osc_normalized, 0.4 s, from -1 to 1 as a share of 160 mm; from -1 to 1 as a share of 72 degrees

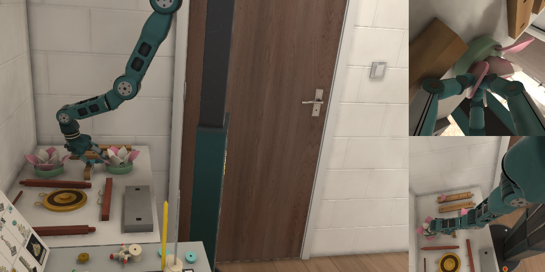R 336 -50 64, -61 -47 -63, -50 -38 77, 0, tips 0 -12 152, 5 3 151, -5 3 151. Base. Camera -198 1366 699, 8 -94 -33, -99 -11 7

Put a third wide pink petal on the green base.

[0.000, 0.000, 0.000, 0.000, 0.000, 0.000, 0.77, 0.000, -0.238, 0.147, 0.282, 0.163, 0.231, -0.278, 0.161, 0.224, 0.000, 0.000, 0.000]
